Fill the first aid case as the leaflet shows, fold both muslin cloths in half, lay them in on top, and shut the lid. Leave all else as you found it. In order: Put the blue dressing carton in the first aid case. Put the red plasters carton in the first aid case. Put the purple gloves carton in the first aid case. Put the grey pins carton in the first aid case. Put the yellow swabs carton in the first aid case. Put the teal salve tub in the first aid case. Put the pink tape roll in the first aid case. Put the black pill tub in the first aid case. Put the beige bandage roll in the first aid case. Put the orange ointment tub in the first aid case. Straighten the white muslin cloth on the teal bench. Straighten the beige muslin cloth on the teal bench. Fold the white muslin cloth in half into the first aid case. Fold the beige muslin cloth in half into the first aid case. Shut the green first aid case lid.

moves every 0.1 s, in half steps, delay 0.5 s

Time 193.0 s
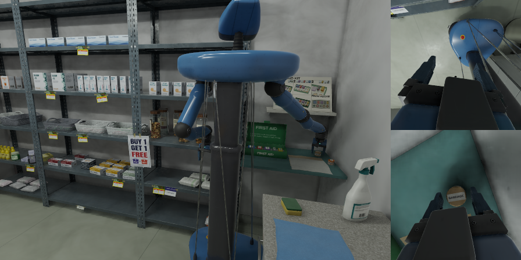C513 R754643673520592534587500450068e681556613 L523646624500600500584500445094e484572556

hold
R500500500500500500497
hold
R500498500500500500497
hold
R500500500500500500497
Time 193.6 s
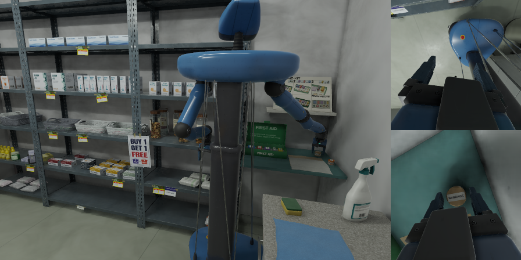C513 R754643673520592534587500450065e681556613 L523646624500600500584500445094e484572556

R500500500
R500498500500500500497
hold
R500500500500500500497
hold
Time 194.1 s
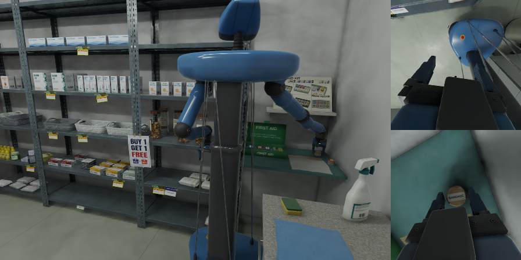C513 R754643673520592534587500450059e681556613 L523646624500600500584500445094e484572556

R500498500500500500497
hold
R498500499500500500497
hold
R500500500500500500497
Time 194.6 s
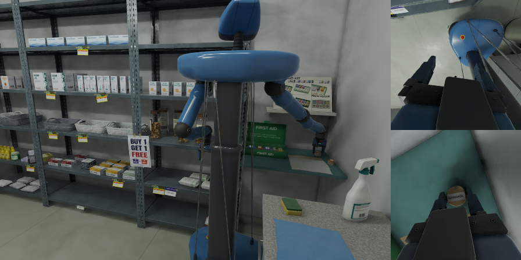C513 R754643673520592534587500450050e681555613 L523646624500600500584500445094e484572556

hold
R500500500500500500497
R500500500500500500497
R500500500500500500497
hold
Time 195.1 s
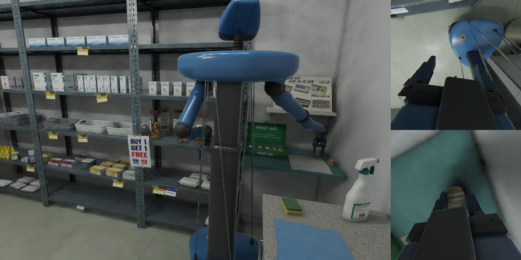C513 R754642673520592534587500450045e681556613 L523646624500600500584500445094e484572556

R500500500500500500497
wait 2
R497490497
R491480494500498500500
R481470487500496500500
R469460483500496500500
R451462481500496500500
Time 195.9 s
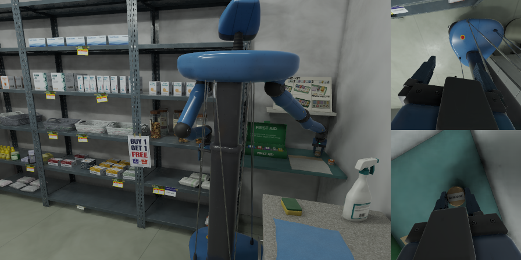C513 R754642673520592534587500450042e681556613 L523646624500600500584500445094e484572556

R437466481500494500500
R429472481500494500500
R426476482500496500500
R426476482499496502500
R426476482499494502500
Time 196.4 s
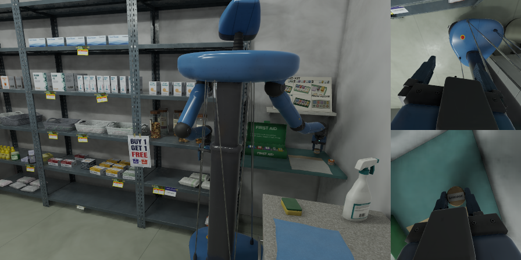C513 R749635670519592534588500452042e672570607 L523646624500600500584500445094e484572556

R425480486500494500500
R424486490500494500500
R423490494499494502500
R421494495499494502500
R421496495499494502500
